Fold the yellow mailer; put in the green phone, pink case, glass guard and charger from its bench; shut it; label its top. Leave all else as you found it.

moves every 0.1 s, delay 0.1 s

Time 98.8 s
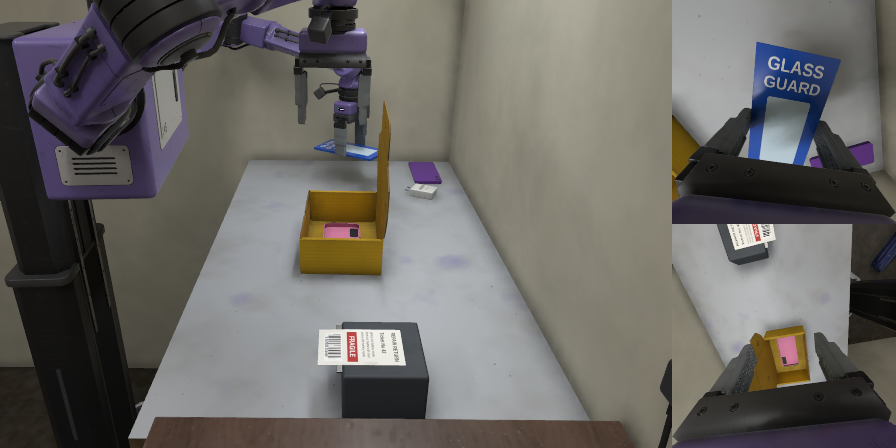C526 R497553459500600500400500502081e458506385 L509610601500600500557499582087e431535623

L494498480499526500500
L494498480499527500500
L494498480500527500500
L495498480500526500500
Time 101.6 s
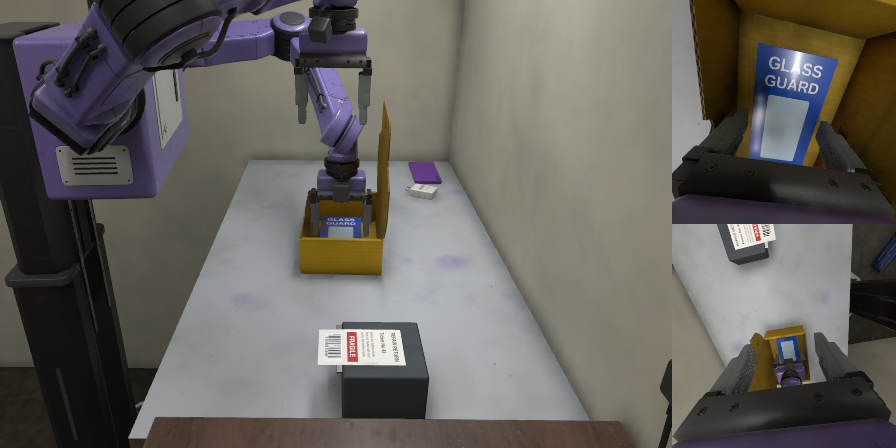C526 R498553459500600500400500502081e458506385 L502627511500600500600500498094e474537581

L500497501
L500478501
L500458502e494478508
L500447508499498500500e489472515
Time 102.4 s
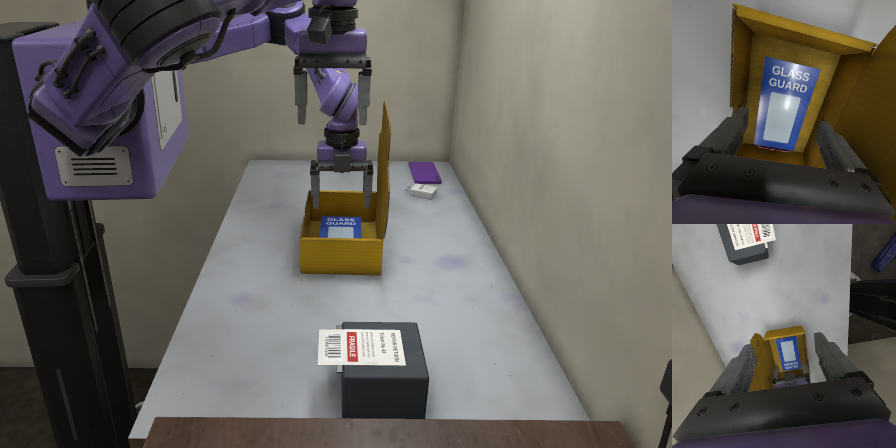C526 R497553458500600500400500502081e458506385 L503610517501600499600499504094e467527592

L500496568497483498497e459501550
L500498570497482498500e455504548
L500498571498482498497e452507545
L500499571498482499500e451510541
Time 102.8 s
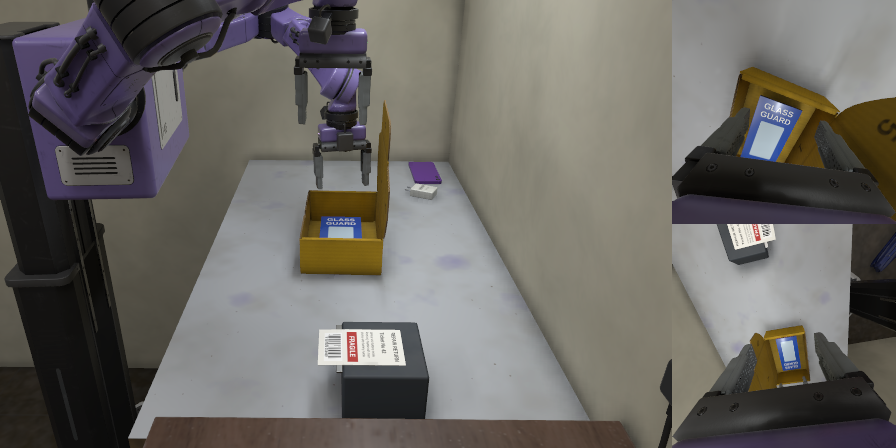C526 R498553459500600500400500502081e458507385 L503608539503600496597498522088e454528608

L500499571498482499497e451513536
L502499569498482499500
L506499566497481498497
L513499559497481498500
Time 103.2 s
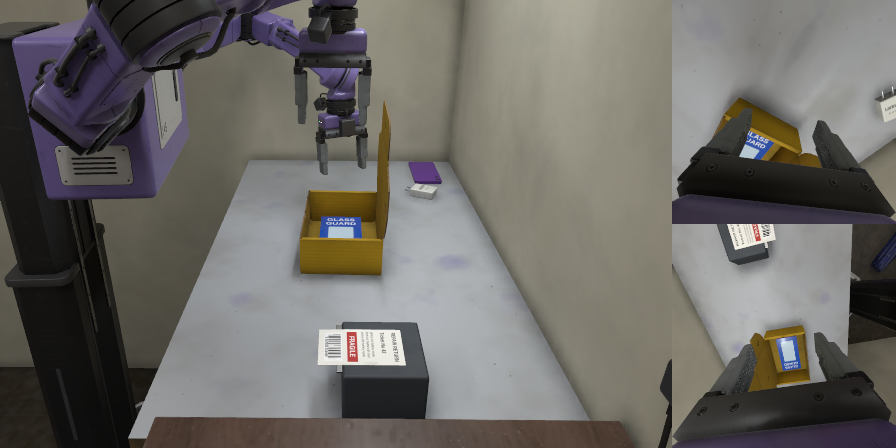C526 R497553459500600500400500502081e458506385 L504608561506600494591497541082e439532619

L520500552497480498497
L530500544497479498500
L538500537497478498497
L546500530497477497500
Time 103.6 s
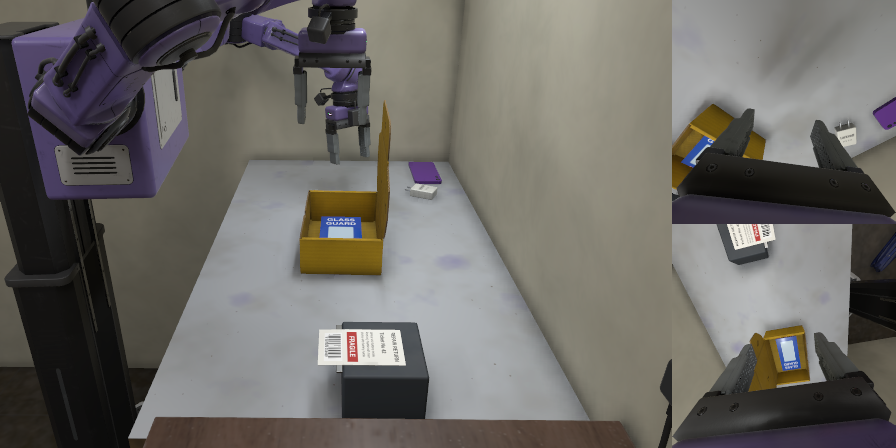C526 R497553459500600500400500502081e458506385 L510608575509599492581497558079e435533621

L552500524497476497497e527499487
L555500520497476497500e532499483
L557499518497476497497e535501480
L558500517497475497500e536503477
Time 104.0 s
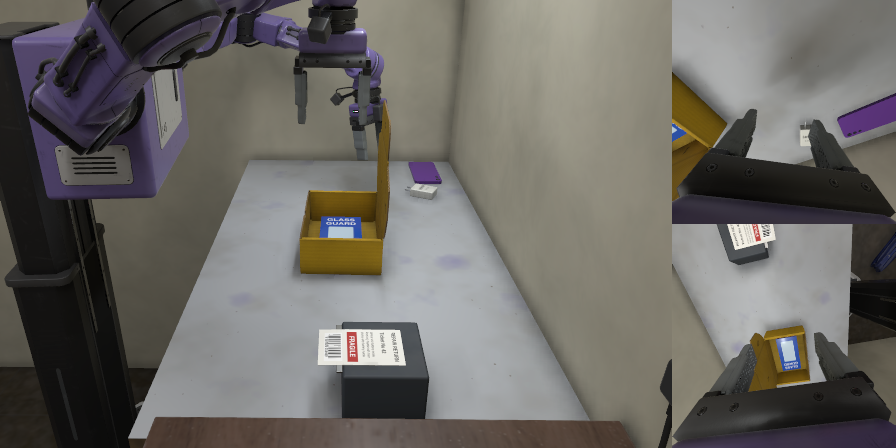C526 R497553459500600500400500502081e458506385 L526608584513599491564498577073e442533618

L555499517497476497497
L540500512498483497500
L523500506
hold
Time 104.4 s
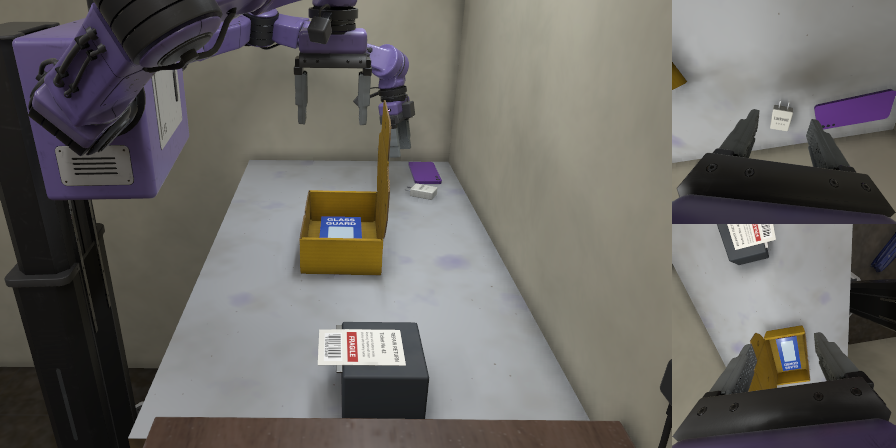C526 R498553459500600500400500502081e458506385 L544608589518598492541500591067e454534609

hold
hold
hold
L511515493500501500500
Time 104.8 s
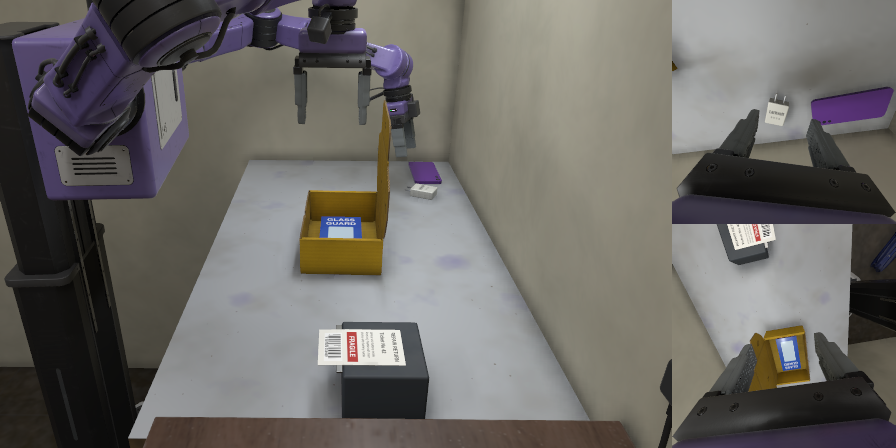C526 R497553459500600500400500502081e458506385 L545608590519598492540500592067e454534609

L522531486500502500500
L530543480500503500500
L533547478500503500500
L527544482500503500500
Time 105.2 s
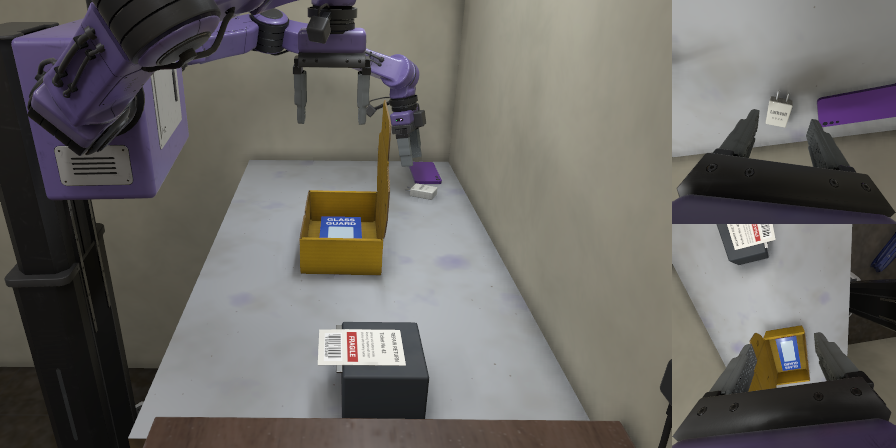C526 R497553459500600500400500502081e458506385 L551617585519598492542500591067e463540600

L519538486
L511532492
L505526496500501499500
L502519499
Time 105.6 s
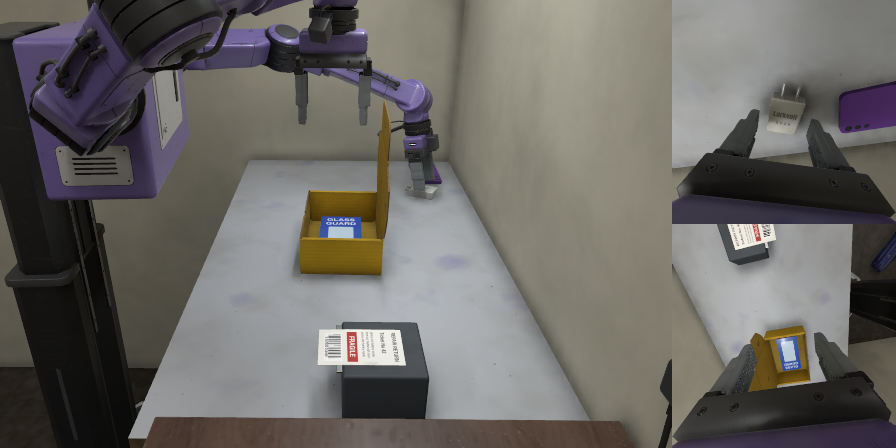C526 R498553458500600500400500502081e458506385 L557628581518598491544500590067e468546593

hold
hold
hold
hold
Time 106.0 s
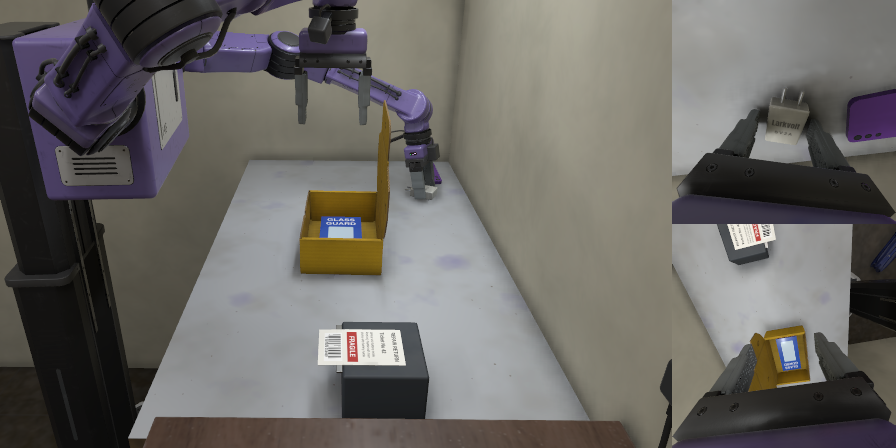C526 R498553459500600500400500502081e458506385 L558632581519598491544500590067e469549591

L500501500500500500497
hold
L500500500500500500497
hold
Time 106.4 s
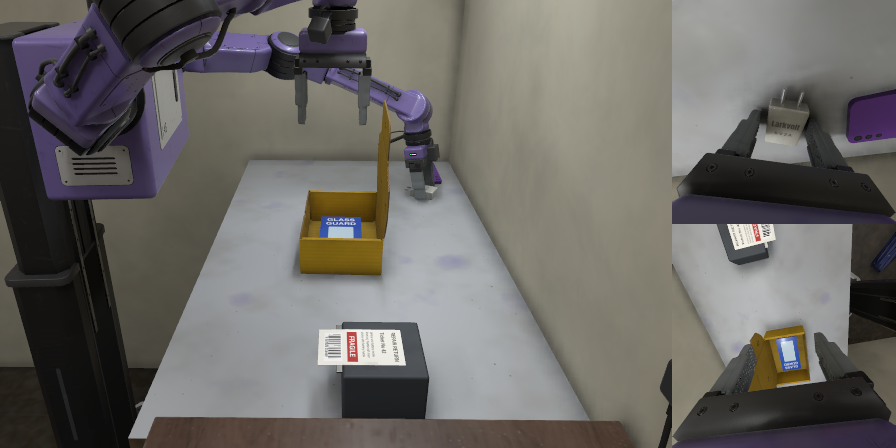C526 R498553459500600500400500502081e458506385 L558633581519598491544500590061e469549591

L500499500500500500497
hold
L500500500500500500497
hold
